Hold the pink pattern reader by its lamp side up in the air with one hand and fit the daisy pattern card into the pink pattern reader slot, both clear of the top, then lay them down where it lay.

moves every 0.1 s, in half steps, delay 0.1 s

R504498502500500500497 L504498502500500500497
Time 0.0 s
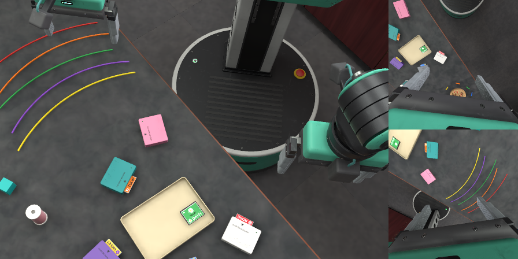C565 R455672374500600500401500511110e407658442 L557665307500600500599500489110e636642343

R509508500500498500500 L497506503500504500500e497500501
R517522497497494501491 L486520502500508500491e490490502
R530548492495488502500 L470540504500518500500e483484503
R543572487491482500492 L452560504500528500491e469494501
R551586484492478498500 L443574504500532500500
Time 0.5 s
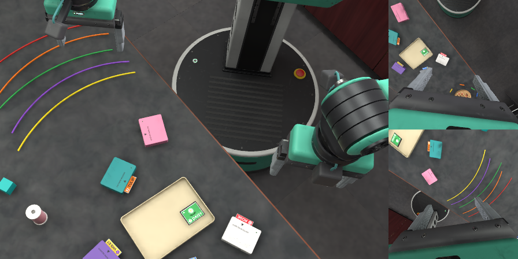C565 R460680373499600498400499505092e407659442 L553671307500600500598500480089e635640344

R554592483492478498492 L438580504499534502491
R557592482489478499500 L439582503499536502500
R559592483489478499492 L441582503499536502491
R556592484490478498500 L440580505500534500500
R553592485491478496500 L438580504500534500491
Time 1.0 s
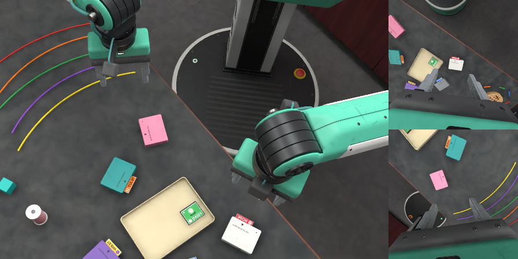C565 R475707367501599489402499483076e407665436 L534695307500600500585500447071e619651342

R545588488493482497500e506518474 L438580504499536502500
R537582491494488499500e505520476 L440578505499536502494
R528566493496494500500 L446574503499532502500
R520548496 L450570503497528501500
R510526498 L456570504497522501500
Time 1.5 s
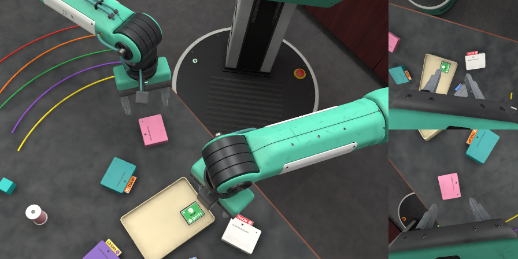C565 R484727365504599485404500473076e409670430 L518716307500600500565500424056e604662344

R504510500 L463568505499514502500
L472558503500508500500
L482540501499506502500
L490522502
hold
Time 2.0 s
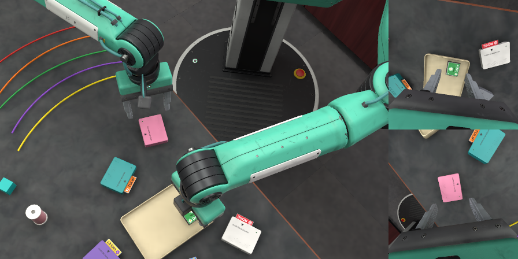C565 R484729364504599485404500473076e409671430 L511729307500600500558500419056e596669347

L501500503
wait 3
R503496503
L505496504
hold
hold
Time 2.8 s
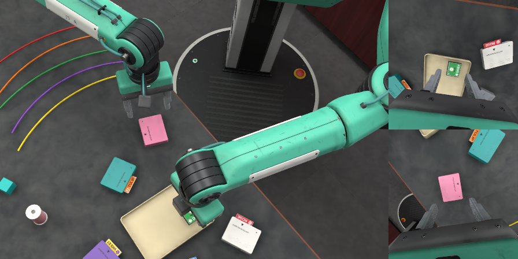C565 R484729365504599485404500473076e409671430 L511730308500600500558500419056e596669347

hold
L502504501500500500496
L502510501501500498490
L502522501
L502530501
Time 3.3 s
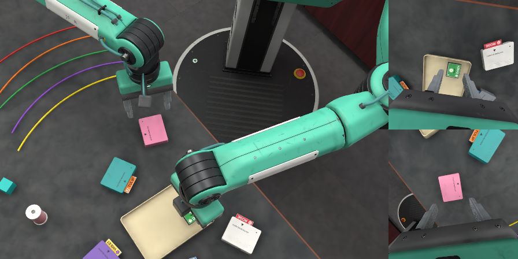C565 R484729365504599485404500473076e409671430 L511732308500600500558500419046e596670347

L503530499
L503522499
L502516501
L501510503
hold
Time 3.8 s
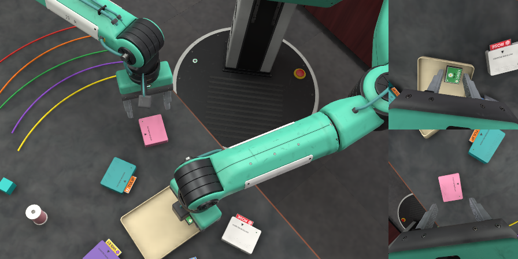C565 R484729365504599485404500473076e409671430 L511738307500600500558500419046e594674348

R502498501
L504502502500502500500
hold
hold
L504500502
L503496503500500500460
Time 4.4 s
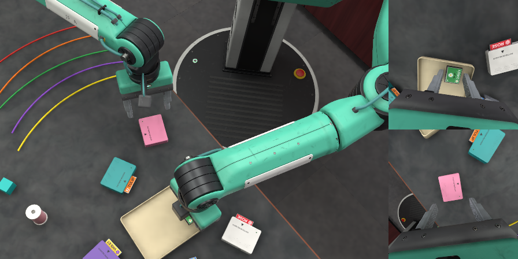C565 R484729365504599485404500473076e409671430 L511738307500600500558500418046e594674348

L503496503500502500460
L504496502500502500464
L502496501500500500500
hold
L501494503
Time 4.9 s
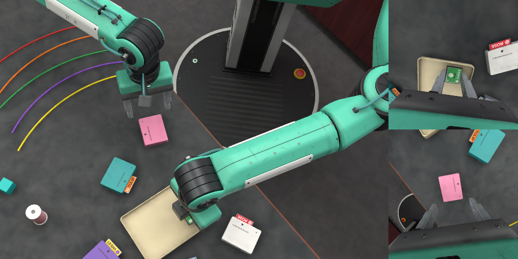C565 R484729365504599485404500473076e409671430 L511738307501600500557500418035e594673348

L502492501500496500500
L497490501500478500500
L492494503500456500500
L487496505500444500500
L485498504499438502500
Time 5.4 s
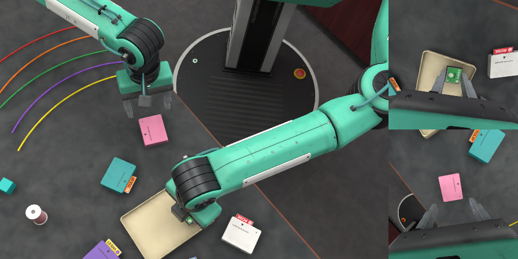C565 R484729365504599485404500473076e409671430 L510737307501600500574500432035e593673348

L486498502497436501500
L486498502500438500500
L486498502500442500500
L488500503500448500500
L495502502499468502500
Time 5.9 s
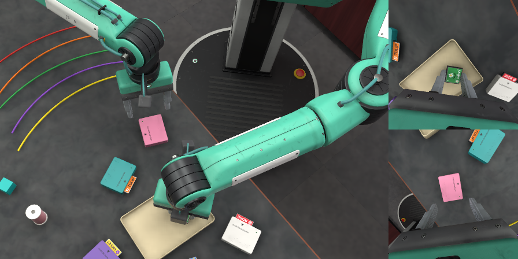C565 R484729365504599485404500473076e409671430 L505737307501600500598499482035e588673351

L498504504
L504502502
L504500502500500500510
hold
hold
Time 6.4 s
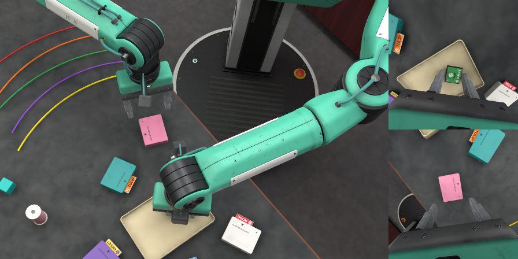C565 R484729365504599485404500473076e409671430 L505738307500600500600500492045e587674351

hold
L501496503
L501490503
L503482503501498498500
L505476503507488499500
L506474505515476500503
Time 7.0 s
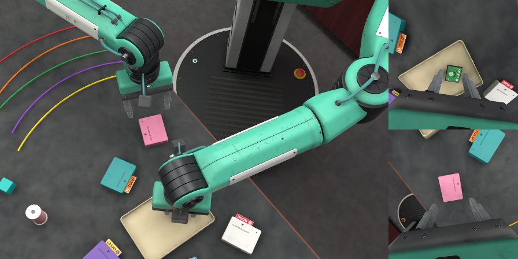C565 R484729365504599485404500473076e409671430 L505736308501600501600499493045e586673351

L509482509525460503500
L509492509533446504500
L509498509536438508500
L507496510536438512504
L507494508534438516500
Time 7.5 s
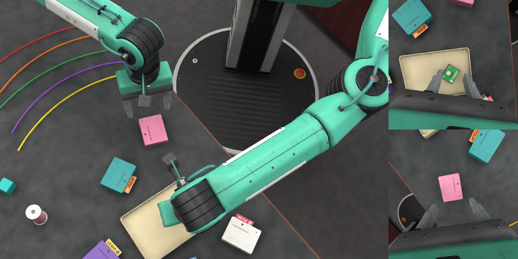C565 R484729365504599485404500473076e409671430 L506733309490596526593500537052e585674352

L504494506533438520500
L503494503530438525500
L502494501527438528503
L503492499523438531500
L501492498520438533500
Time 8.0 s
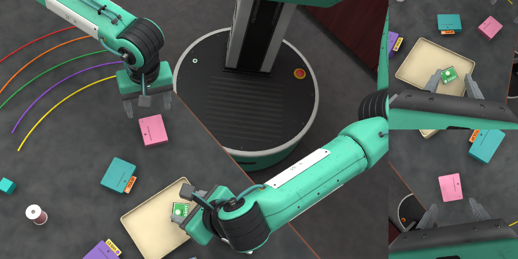C565 R484729365504599485404500473076e409671430 L506732310452581534558500582055e605685346

L503492495516438536500
L503492493513442535503
L505490494507456528500
L503492497504472520500
L502496501501486512500
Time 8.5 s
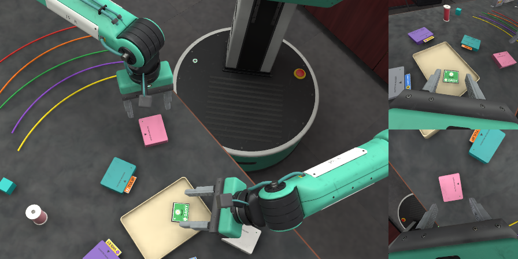C565 R484729365504599485404500473076e409671430 L507731308421560510513500599058e630700348

hold
L502498501
hold
L502498501500500500497
R504504502500498500500 L502502501
